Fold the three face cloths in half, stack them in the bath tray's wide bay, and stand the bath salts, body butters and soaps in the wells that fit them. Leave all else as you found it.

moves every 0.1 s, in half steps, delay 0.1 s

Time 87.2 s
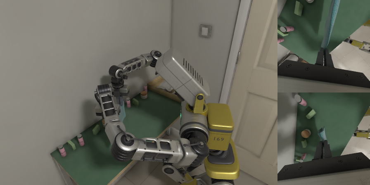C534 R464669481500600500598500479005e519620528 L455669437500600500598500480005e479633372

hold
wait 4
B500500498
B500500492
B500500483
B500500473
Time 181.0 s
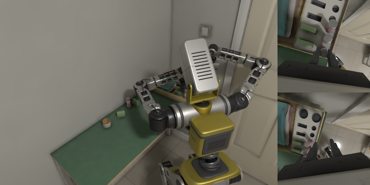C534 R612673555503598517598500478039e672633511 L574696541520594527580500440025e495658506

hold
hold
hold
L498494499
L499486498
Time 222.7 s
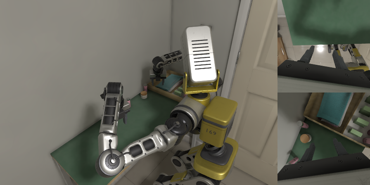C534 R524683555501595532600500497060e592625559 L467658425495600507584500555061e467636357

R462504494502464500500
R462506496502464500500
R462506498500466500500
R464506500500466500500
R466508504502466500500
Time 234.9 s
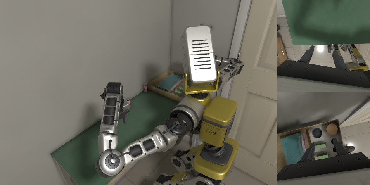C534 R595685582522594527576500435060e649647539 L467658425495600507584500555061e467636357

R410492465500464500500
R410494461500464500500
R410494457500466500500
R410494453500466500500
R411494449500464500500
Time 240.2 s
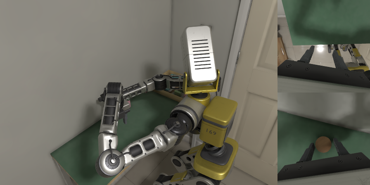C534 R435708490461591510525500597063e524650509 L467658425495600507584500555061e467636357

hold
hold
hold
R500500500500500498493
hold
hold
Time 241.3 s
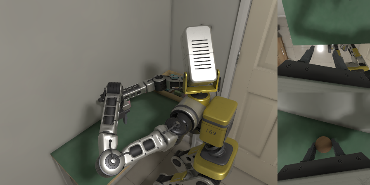C534 R435709490461592510525500597049e524651508 L467658425495600507584500555061e467636357

hold
R500500500500500500500
hold
hold
R500492500
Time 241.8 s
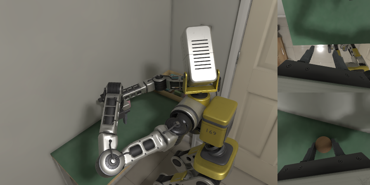C534 R435709490461591510525500597049e524651508 L467658425495600507584500555061e467636357

R500482500
R502466498
R508454496
R528448497500506500500
R552446501500514500500
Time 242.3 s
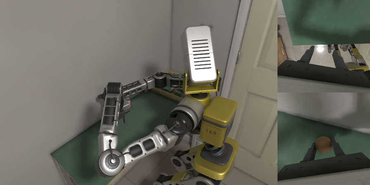C534 R438700489461591511527500596049e525645513 L467658425495600507584500555061e467636357

R576454508500516500500
R591464515500516498500
R597474527500522498500
R594480537500528498500
R594486545500532498500
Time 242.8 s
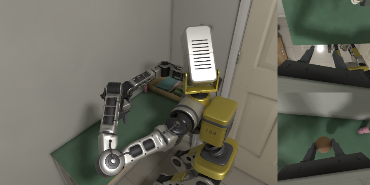C534 R458691494463591517542500591049e533638528 L467658425495600507584500555061e467636357

R593488551500534498500
R591488555500534500500
R589490557500534500500
R589490559500532498500
R589492561500532498500
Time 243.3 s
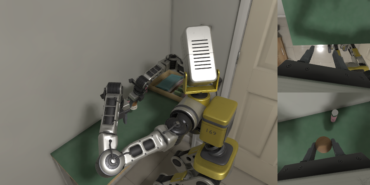C534 R482687507469591528567500574049e547633543 L467658425495600507584500555061e467636357

R589494563500532498500
R587494565500532498500
R585494565500532500500
R585496565500532500500
R587498565500532498500
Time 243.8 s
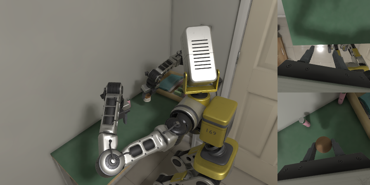C534 R508685526479591535587500550049e571633557 L467658425495600507584500555061e467636357

R587498565500532498500
R585498563500532500500
R583500562500532500500
R583500562500534498500
R583500562500534498500
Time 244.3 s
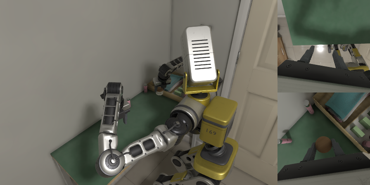C534 R529685541490591539597500525049e591635561 L467658425495600507584500555061e467636357

R581500562500534500500
R581498562502534500500
R579498562502536498500
R579500562500536498500
R579502562500534500500
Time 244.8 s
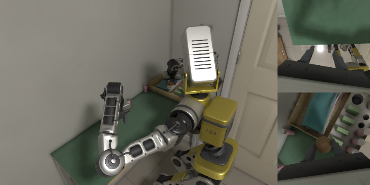C534 R550685558504591541600500492049e615639559 L467658425495600507584500555061e467636357

R579500562500534500500
R579500562500534500500
R579500562500534500500
R579500562502534500500
R577500562502534498500
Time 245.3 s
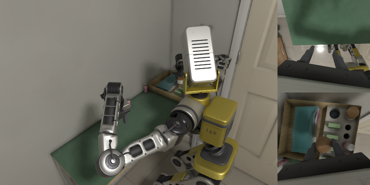C534 R572685575516592537592500461049e634643551 L467658425495600507584500555061e467636357

R575502560500532498500
R571502558500530500500
R567504554502524500500
R559510549502520500500
R550516543500518500500e511510491 Le500498500
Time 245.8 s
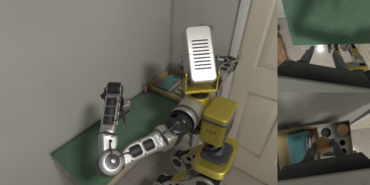C534 R591686591525591532578500438049e643645545 L467658425495600507584500555061e467636357

R538520532500516500500
R523528519500510500500
R510536509
R502534504
R500526500
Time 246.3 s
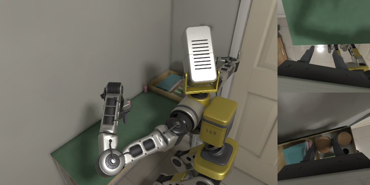C534 R599694597528592529572499430049e644646543 L467658425495600507584500555061e467635357

R500518500
R500510500
R500504500
hold
hold
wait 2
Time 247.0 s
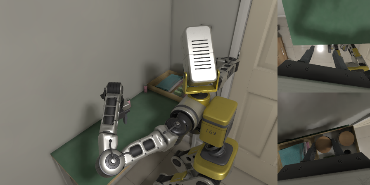C534 R599697597528592529572500431049e645646543 L467658425495600507584500555061e467636357

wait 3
R502502498
R504504498
R504508498
R500512498
R500512500
R500510500
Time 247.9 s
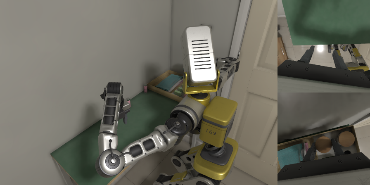C534 R599700597528591529572499431049e645646543 L467658425495600507584500555061e467636357

R500508500
R500508500
R500508500
R500508500
R498508500
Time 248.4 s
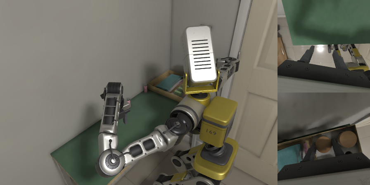C534 R600702597528591529572500431049e645646543 L467658425495600507584500555061e467636357

R498508500
hold
hold
hold
R502500500500502500510
R502500500500502500507
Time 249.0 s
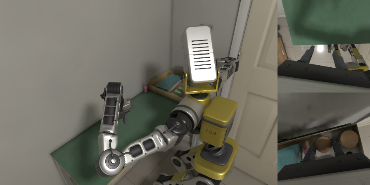C534 R599703597528592529572500431049e645646543 L467658425495600507584500555061e467636357

hold
hold
R498498498
R498490498
R496478498
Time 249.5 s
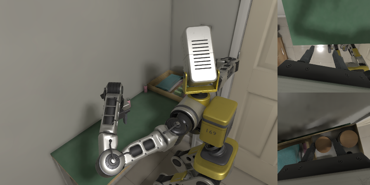C534 R599703597529591528571500430056e645646543 L467658425495600507584500555061e467636357

R494468496
R494462494
R494462494
R496472496
hold
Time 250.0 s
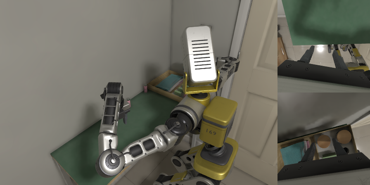C534 R598694595528592529571500430056e645646543 L467658425495600507584500555061e467636357

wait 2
R500500500
R498500500
R494496498500498500500
R486492493500494500497
R475484487500490500500
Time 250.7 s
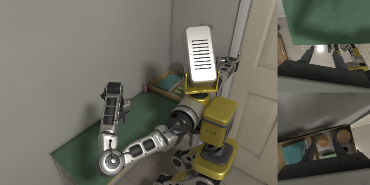C534 R597693595528592529572500430056e644645544 L467658425495600507584500555061e467636357

R461476482500488502500
R445468475498482502500
R434464468498476502496
R429470470498472502500
R429480472498468502500
